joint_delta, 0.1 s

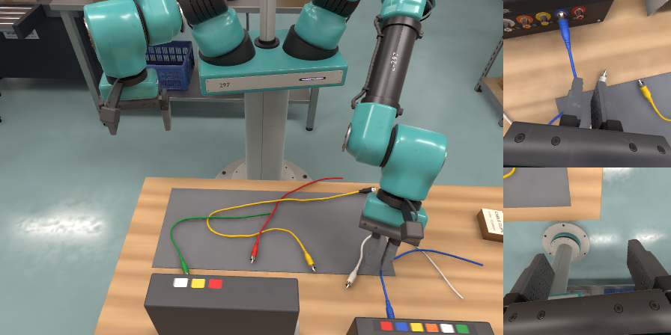R joints 1 25 111 -28 47 18, 564 -348 978, 0 0 -100, 0 -100 0, 94. L joints -13 62 71 -20 21 -5, 854 57 870, 48 -28 -83, -51 -86 0, 15. Camera 1145 -199 1425, -69 8 -72, 12 99 0

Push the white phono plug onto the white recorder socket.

L496523453613534336530
